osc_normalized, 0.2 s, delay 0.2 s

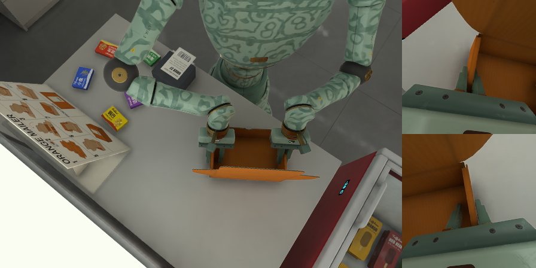R 463 -160 25, 50 -5 -87, -7 -100 2, 30. L 479 66 43, 50 -5 -86, -9 -100 1, 9. Base. Camera 687 -221 970, -31 2 -95, 3 100 1

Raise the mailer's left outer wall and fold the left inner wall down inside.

[0.000, 0.000, 0.000, 0.000, 0.000, 0.000, 0.45, -0.003, 0.009, -0.015, 0.071, -0.015, 0.002, 0.75, 0.000, 0.000, 0.000]
